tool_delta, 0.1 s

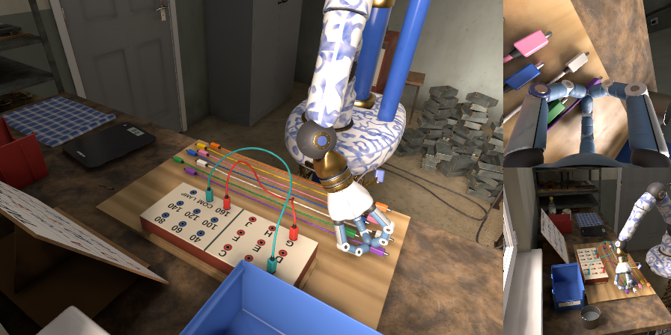R 256 502 443, 51 80 -33, -12 -31 -94, 7, tips 0 -11 132, 11 5 131, -10 6 133. Base. Camera 521, 2 58 82, 100 -3 0

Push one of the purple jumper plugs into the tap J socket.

R501500501500500500493t500503498i498499500m504497497 B500500500
